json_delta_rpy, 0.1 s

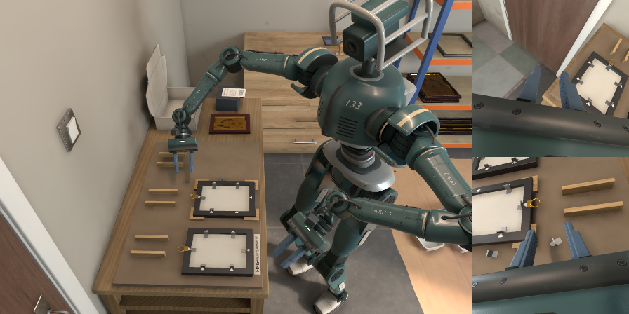R 560 -286 921, 31 72 -62, 92 -40 0, 44. L 495 270 1038, 82 0 -57, 0 -100 0, 30. Base. Camera 832 671 1870, -34 -66 -67, -88 47 -2

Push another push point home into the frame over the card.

{"right": {"position": {"x": 0.1, "y": -0.8, "z": -0.3}, "grip": 0.41}}
